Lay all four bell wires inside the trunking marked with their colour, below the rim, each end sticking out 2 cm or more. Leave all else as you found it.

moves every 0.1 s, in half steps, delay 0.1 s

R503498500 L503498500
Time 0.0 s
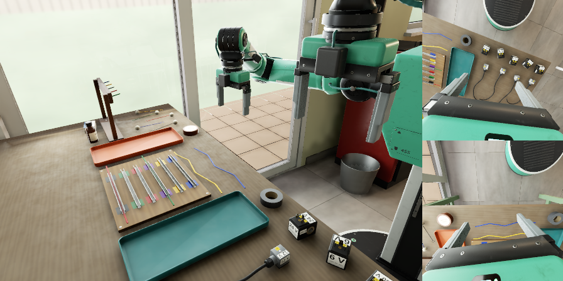C527 R511579461500600500561500421110e551564535 L542543347500600500562500422110e625504308

hold
hold
R501500499500498500500
R499502499499496499500
R496504498496494498500
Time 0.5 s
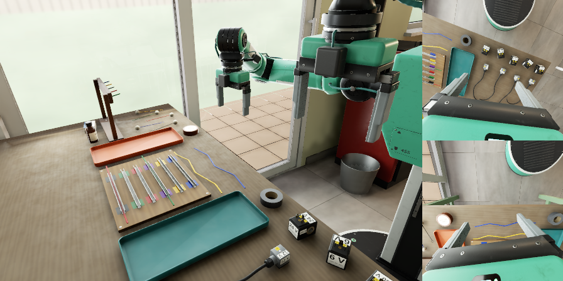C527 R511580461501600500562499421110e551564535 L542543347500600500562500422110e625504308

R496506498496492498500e499514499
R494508497497490497500
R493508496497490497500e493510493
R492510494496488498500e495520494
R492512491493484498500e493518490
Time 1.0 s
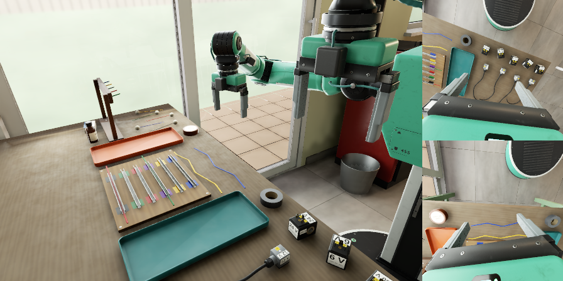C527 R509582460503600496568495427110e550566534 L542543347500600500562500422110e625504308

R490516490494482497500e495514494
R488516487494482497500e490514490
R488516484494482497500e488516487
R486514480493478498500e488512487
R486516477493476498500e486516485
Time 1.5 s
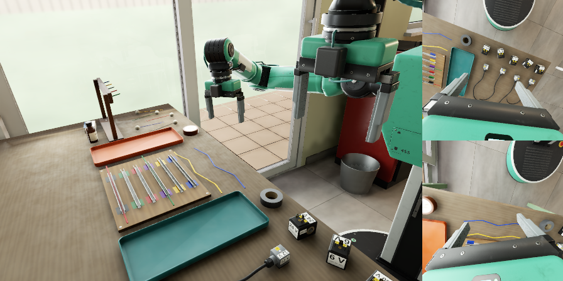C527 R505587457507599491580489440110e548571532 L542543347500600500562500422110e625504308

R487516474493476498500
R485516470493474498500e479518475
R485514467493472501500e479512475
R483512464493470501500e477510472
R483510461493470501500e473512465
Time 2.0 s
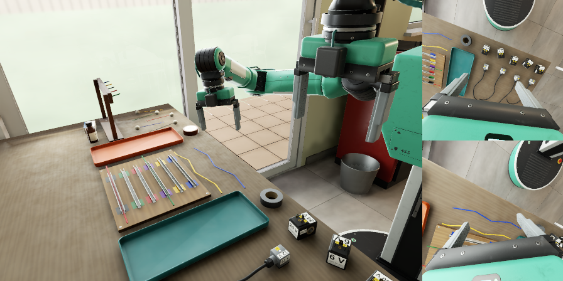C527 R500592448511599487592485463110e543575526 L542543347500600500562500422110e625504308

R484506460494470503500e473506465
R486504459496470504500e473500465
R486502459497470506500e473496465
R484500460497470506500e473490465
R484496460500470506500e473486465
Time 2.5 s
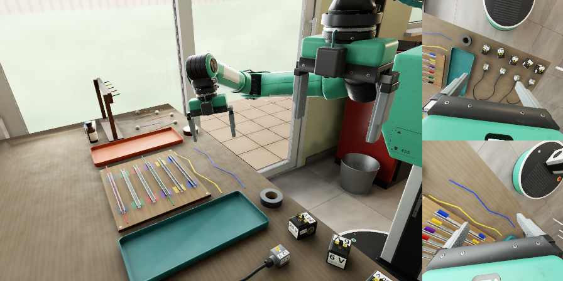C527 R495594437512598487599486492110e536575517 L542543347500600500562500422110e625504308

R486494461500470506500e473486462
R486492461501470507500e474482464
R484490466501472507500e477478467
R485486470501476507500e481474474
R487486474503478509500e484472477
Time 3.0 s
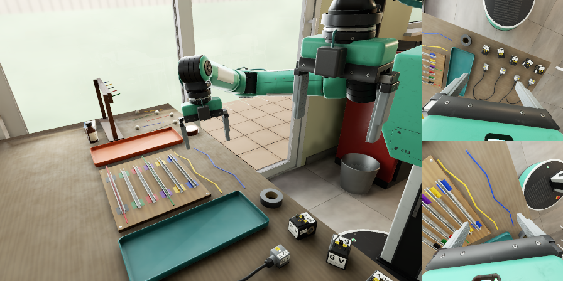C527 R490592427510599491598491520110e529570508 L542543347500600500562500422110e625504308

R486484477503478509500e484476474
R488484478503478509500e486478477
R488484481504482507500e488478478
R489484486504484507500e488474478
R490486487503486506500e492478486
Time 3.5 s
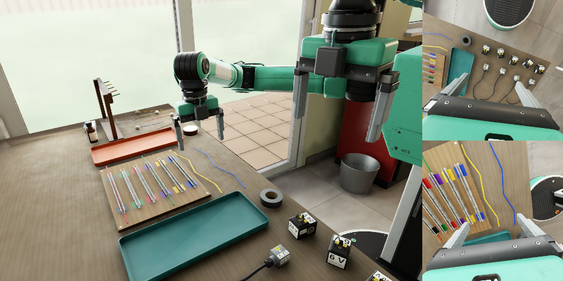C527 R486589421505600496593497538110e525563503 L542543347500600500562500422110e625504308

R492486491503488506500e493484487
R493486493504490504500e492484486
R495488494503492503500e493486490
R499492496503494503500e497492491
R500494497e499494493
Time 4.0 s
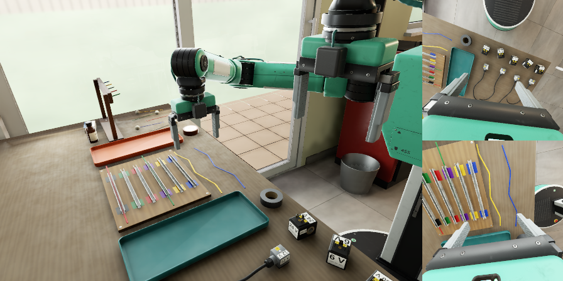C527 R483586419501600499588499547110e524558499 L542543347500600500562500422110e625504308

hold
hold
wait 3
R506494500
hold
hold
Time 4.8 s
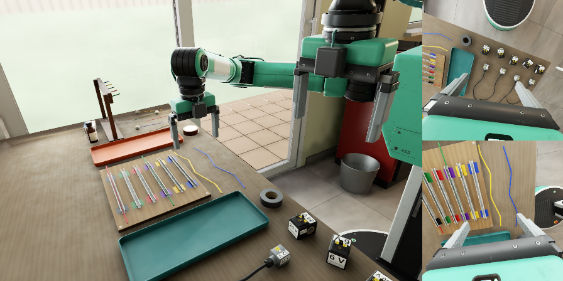C527 R483585419500600500588499547110e523557499 L542543347500600500562500422110e625504308

hold
R491504484499498501460
R478510465499498501460
R465518445500500500460
R457526431500500500460
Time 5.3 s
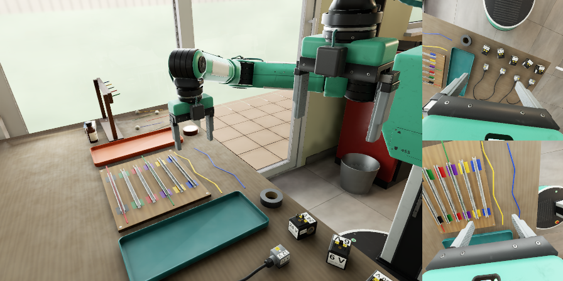C527 R480586416500600500588500548076e522557496 L542543347500600500562500422110e625504308

R454532428501500501460
R457538434500500503479
R462550442e486510436
R469558452
R478554465
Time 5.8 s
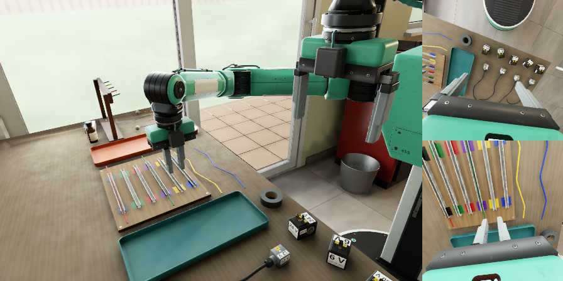C527 R468597398500600500588500548022e517560477 L542543347500600500562500422110e625504308

R488544478
R496530490
R500514497
R503506500
hold
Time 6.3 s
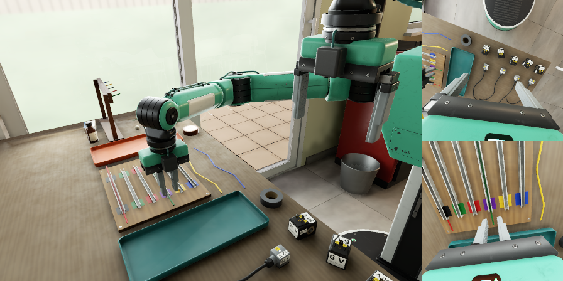C527 R464608393500600500588500548022e516563471 L542543347500600500562500422110e625504308

hold
hold
R503498500500500500492
R503504500
R501508499
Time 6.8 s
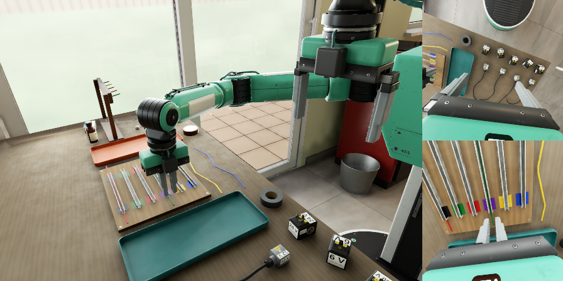C527 R464608393500600500588501548014e516564471 L542543347500600500562500422110e625504308

R501508499
R501508499
R503508500
R503508500
R501508501
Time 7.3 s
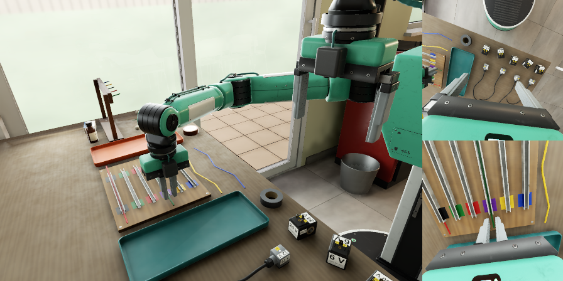C527 R464611393500600500588500548014e516565471 L542543347500600500562500422110e625504308

R503510500
R503510500
R501508499
R501508499
R503508500
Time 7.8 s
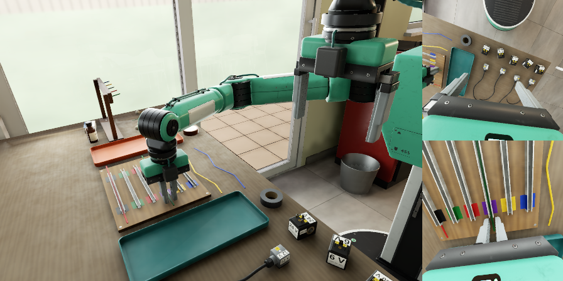C527 R464615393500600500588500548014e516566471 L542543347500600500562500422110e625504308

R503498500
hold
hold
hold
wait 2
R503498500500500500486
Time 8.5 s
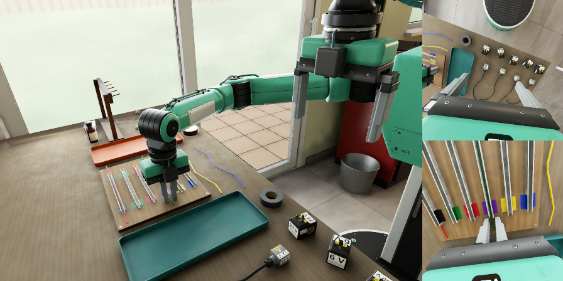C527 R464615393500600500588500548014e516567471 L542543347500600500562500422110e625504308

hold
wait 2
R503496500
R503490500
R503480500
R503460500
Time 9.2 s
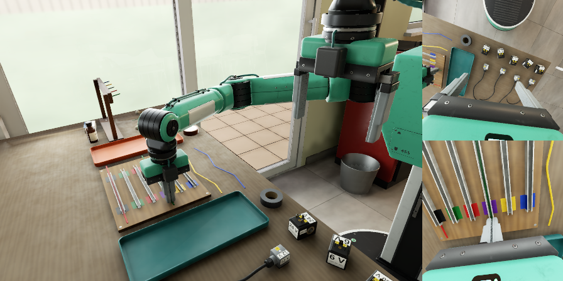C527 R464614393500600500588500548002e516566471 L542543347500600500562500422110e625504308

R503444500
R501432499
R499426496
R490434490
R481448482
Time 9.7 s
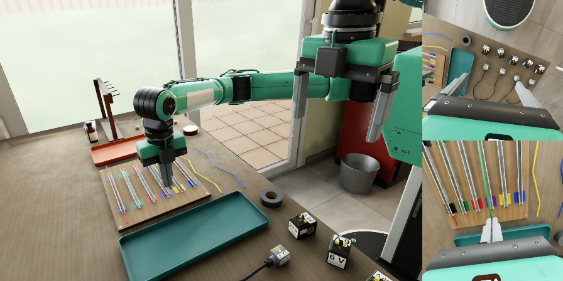C527 R463600392500600500588500548002e515561469 L542543347500600500562500422110e625504308

R468466472
R457482463
R453494462
R454500463
R465502472
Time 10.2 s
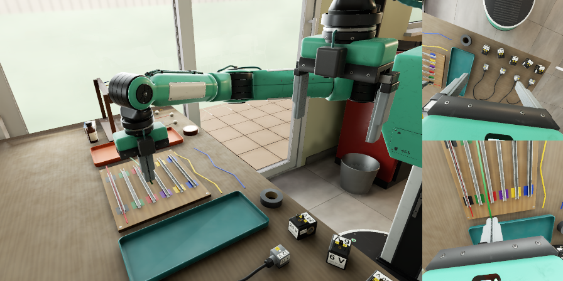C527 R454592385501600500588500548002e515556453 L542543347500600500562500422110e625504308

R481502482
R492506494
R499510499
R503508500
hold
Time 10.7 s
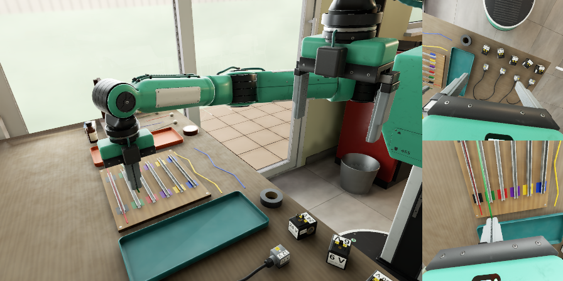C527 R448594381500600500588500548001e516555443 L542543347500600500562500422110e625504308

hold
hold
hold
hold
hold
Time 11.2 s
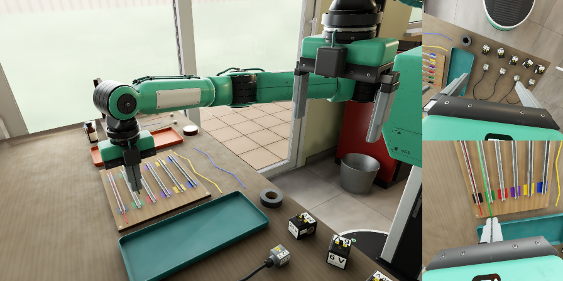C527 R448594381500600500588500548001e516555444 L542543347500600500562500422110e625504308

hold
hold
hold
hold
hold
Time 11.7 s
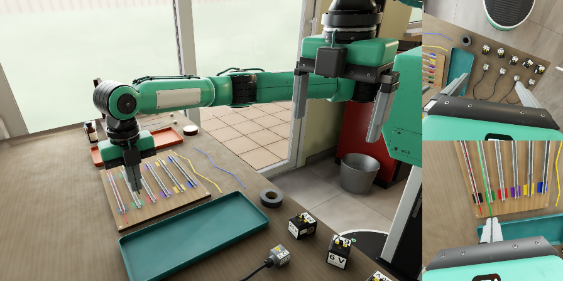C527 R448594381500600500588500548001e516555444 L542543347500600500562500422110e625504308

hold
hold
hold
hold
hold
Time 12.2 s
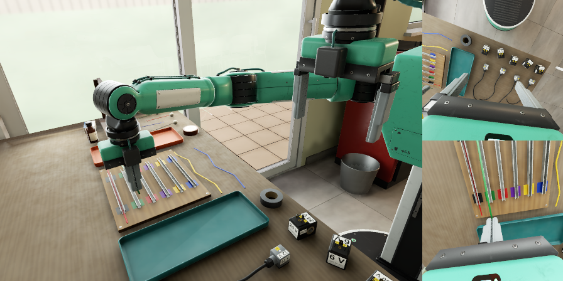C527 R448594381500600500588500548001e516555444 L542543347500600500562500422110e625504308

hold
hold
hold
R504512502e500502494
R503532503e499512496
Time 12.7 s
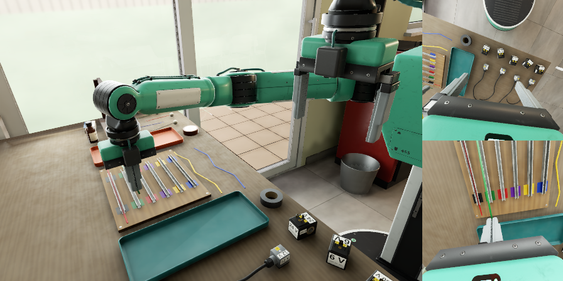C527 R448595381500600500588500548001e516555444 L542543347500600500562500422110e625504308

R503552503e497524497
R503562500
R503562500
R503552500
R503536500
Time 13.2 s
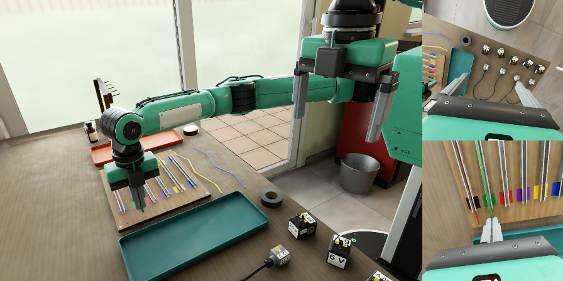C527 R448610381500600500587500548001e516561445 L542543347500600500562500422110e625504308

R503520500
R503506500
hold
hold
R504498502500502500514
hold
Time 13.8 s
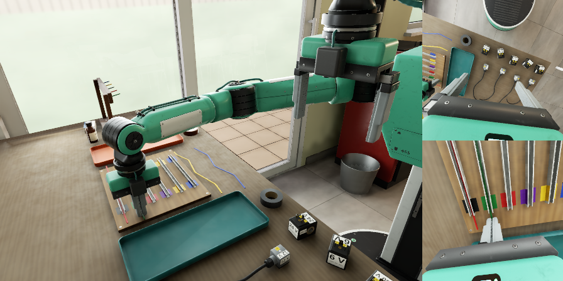C527 R448614381500600500588500548001e516564445 L542543347500600500562500422110e625504308

hold
R503496500
R501488499499500501507
R499476499
R489466497498500504500
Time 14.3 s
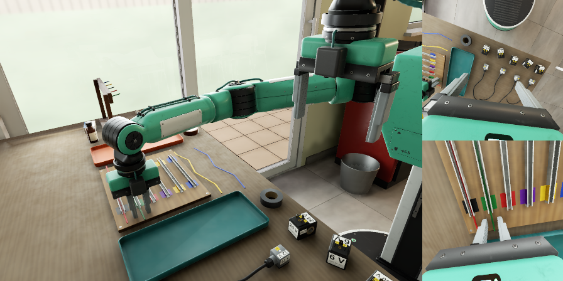C527 R447614381500600500588501548022e516564446 L542543347500600500562500422110e625504308

R473462492497500506500
R462470489496500507500
R461486488496500507500
R473500492
R490506498500500503500
